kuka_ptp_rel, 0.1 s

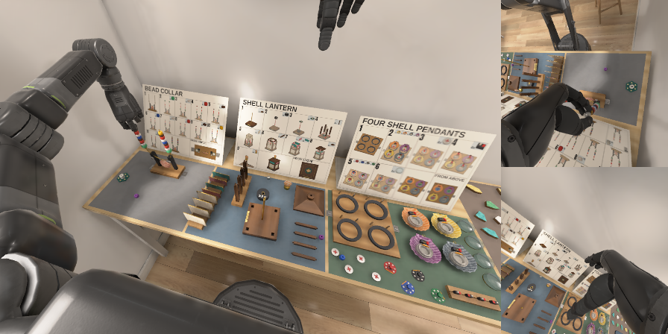R joints 128 14 -78 83 -91 102 -112, 438 -1 578, 0 0 -100, 100 0 0, 96, tips 15 -12 123, 21 106 124, 4 106 125, -13 107 122, -28 104 102. L joints 87 57 -76 48 85 -103 -146, 492 580 256, 36 34 -87, 63 60 49, 7, tips 16 -36 124, 25 -57 125, 7 -58 125, -10 -43 56, -22 -42 51. Torso joints 349. Base. Head 15 49. Camera 72 23 657, 63 17 -76, 25 -97 0

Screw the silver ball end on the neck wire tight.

L: PTP_REL {A1 0.01, A2 -0.12, A3 0.02, A4 -0.18, A5 -0.04, A6 -0.03, A7 0.52}
L: GRIP(0.0)
L: SET_thumb({thumb_x 1.0, thumb_y 6.0, thumb_z 2.0})
L: SET_index({index_x 1.0, index_y -2.0, index_z 1.0})
L: SET_middle({middle_x 0.0, middle_y -3.0, middle_z 2.0})
